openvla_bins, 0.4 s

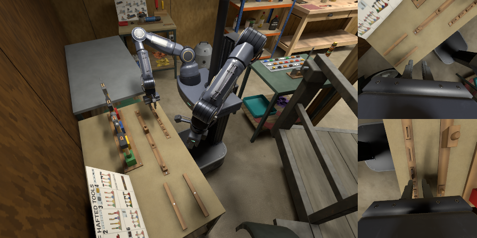R -194 -83 1304, 1 67 74, -89 34 -29, 23. L 58 111 789, -15 62 77, 32 -71 63, 23. Base. Camera 1746, -1 -67 -74

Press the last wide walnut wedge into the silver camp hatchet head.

140 132 144 128 128 128 53 128 128 128 128 128 128 53 128 128 128
